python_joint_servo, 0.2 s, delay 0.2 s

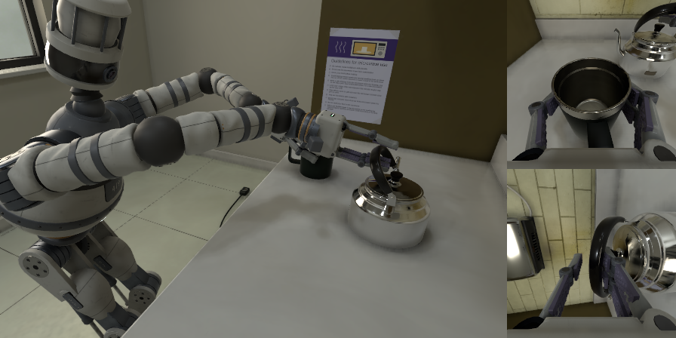R joints 132 4 68 55 -143 -66 0, 736 -112 168, 93 -34 -16, -16 5 -99, 32. L joints 131 41 74 101 44 42 71, 638 114 78, 87 -28 -41, -31 -95 0, 89. Torso joints 382. Camera 527 -708 421, -8 89 -45, 100 10 2
right.servo_j([2.305, 0.064, 1.195, 0.962, -2.501, -1.159, -0.001])
right.gripper.move(0.032)
left.servo_j([2.295, 0.709, 1.283, 1.757, 0.766, 0.729, 1.237])
left.gripper.move(0.089)
torso.move(0.382)

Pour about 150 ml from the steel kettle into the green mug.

right.servo_j([2.295, -0.014, 1.123, 0.732, -2.475, -1.006, -0.035])
right.gripper.move(0.000)
left.servo_j([2.303, 0.710, 1.284, 1.758, 0.775, 0.731, 1.232])
left.gripper.move(0.078)
torso.move(0.381)
